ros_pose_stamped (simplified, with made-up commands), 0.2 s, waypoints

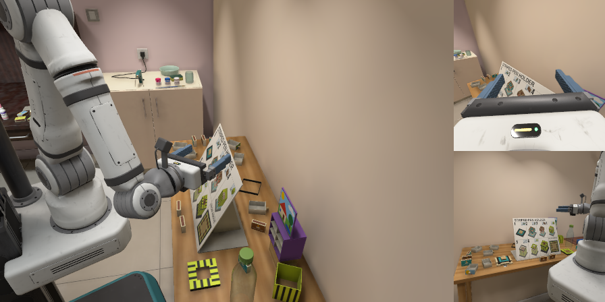R 370 -200 340, 91 41 -7, 42 -90 13, 110. Base. Camera 90 -715 734, 46 70 -55, 84 -54 3
pose: {position: {x: 0.3696, y: -0.2001, z: 0.3398}, orientation: {x: -0.703, y: -0.201, z: -0.675, w: 0.102}}
gripper: {position: 0.1100}
base: {forward: 0.0000, left: 0.0000, turn_left: 0.000}

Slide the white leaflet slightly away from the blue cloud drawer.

pose: {position: {x: 0.3695, y: -0.2001, z: 0.3204}, orientation: {x: -0.703, y: -0.202, z: -0.674, w: 0.102}}
base: {forward: 0.0002, left: 0.0000, turn_left: 0.000}
